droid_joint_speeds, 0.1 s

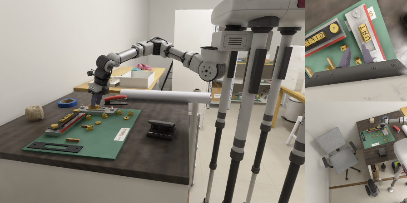R joints 39 107 -100 100 -95 72 78, 822 69 80, 34 -9 -94, -25 -97 0, 32. Torso joints 615. Base. Camera 436 917 404, 10 -94 -33, -99 -11 1

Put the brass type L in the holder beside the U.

[-0.70, 0.04, -0.12, -0.19, 0.01, 0.46, 1.42, 0.71, 0.000, 0.000, 0.000, 0.00]
